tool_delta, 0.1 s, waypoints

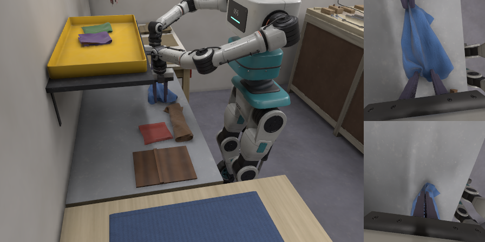R -146 691 1466, -5 98 -19, 98 9 20, 3. L -101 742 1288, -1 100 6, 98 0 21, 39. Base. Camera 756, 1 56 83, 100 -1 0

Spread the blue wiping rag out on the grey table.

R500500500500500500503 L499496502500500500518 B500500500
